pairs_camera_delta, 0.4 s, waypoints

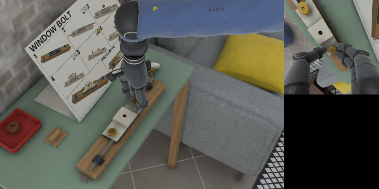R -22 16 1176, 0 64 77, -38 -71 59, 28, tips 0 -26 177, 15 24 178, -15 25 178. Base. Camera 992, 0 -64 -77

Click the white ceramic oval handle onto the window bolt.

position x=+6 y=-28 z=-10 rotation rx=+1.2 ry=-9.7 rz=-12.8 grip=+34 thumb thumb_x=+0 thumb_y=-18 thumb_z=+0 index index_x=+0 index_y=+18 index_z=+0 middle middle_x=+0 middle_y=+17 middle_z=+0 | base forward=+0 left=+0 turn_left=+0.0
